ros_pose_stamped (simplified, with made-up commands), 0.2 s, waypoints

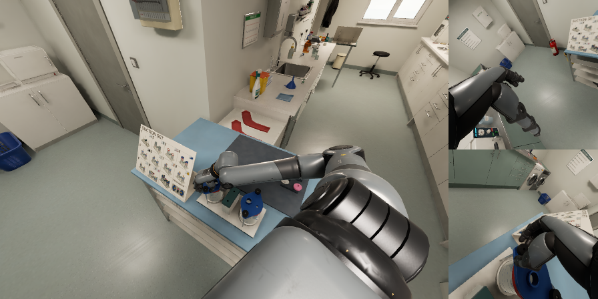R 482 -227 166, 0 -2 -100, 74 67 -1, 32, tips 17 23 124, 26 71 125, 6 71 125, -13 40 66. L 371 480 602, 0 0 -100, -100 0 0, 96, tips 17 13 122, 29 -106 123, 6 -107 125, -18 -107 121. Base. Head -38 45. Camera 114 -52 826, 56 -44 -71, -62 -79 0
right_pose: {position: {x: 0.4817, y: -0.2275, z: 0.1665}, orientation: {x: 0.407, y: 0.913, z: -0.007, w: 0.004}}
right_gripper: {position: 0.0319}
right_thumb: {thumb_x: 0.0166, thumb_y: 0.0225, thumb_z: 0.1235}
right_index: {index_x: 0.0257, index_y: 0.0709, index_z: 0.1246}
right_middle: {middle_x: 0.0056, middle_y: 0.0709, middle_z: 0.1245}
right_ring: {ring_x: -0.0131, ring_y: 0.0403, ring_z: 0.0659}
left_pose: {position: {x: 0.3708, y: 0.4801, z: 0.6018}, orientation: {x: -0.707, y: 0.707, z: 0.000, w: 0.001}}
left_gripper: {position: 0.0960}
left_thumb: {thumb_x: 0.0169, thumb_y: 0.0127, thumb_z: 0.1219}
left_index: {index_x: 0.0291, index_y: -0.1060, index_z: 0.1235}
left_middle: {middle_x: 0.0056, middle_y: -0.1069, middle_z: 0.1246}
left_ring: {ring_x: -0.0180, ring_y: -0.1070, ring_z: 0.1210}
base: {forward: 0.0000, left: 0.0000, turn_left: 0.000}
head: {pan: -0.665, tilt: 0.785}

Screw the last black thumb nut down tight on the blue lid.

right_pose: {position: {x: 0.4829, y: -0.2308, z: 0.1673}, orientation: {x: 0.255, y: 0.967, z: -0.005, w: 0.000}}
right_gripper: {position: 0.0318}
right_thumb: {thumb_x: 0.0164, thumb_y: 0.0219, thumb_z: 0.1236}
right_index: {index_x: 0.0258, index_y: 0.0706, index_z: 0.1247}
right_middle: {middle_x: 0.0056, middle_y: 0.0716, middle_z: 0.1238}
right_ring: {ring_x: -0.0132, ring_y: 0.0405, ring_z: 0.0662}
left_pose: {position: {x: 0.3710, y: 0.4814, z: 0.6013}, orientation: {x: -0.707, y: 0.707, z: 0.000, w: 0.000}}
base: {forward: 0.0001, left: 0.0000, turn_left: 0.000}
head: {pan: -0.663, tilt: 0.785}
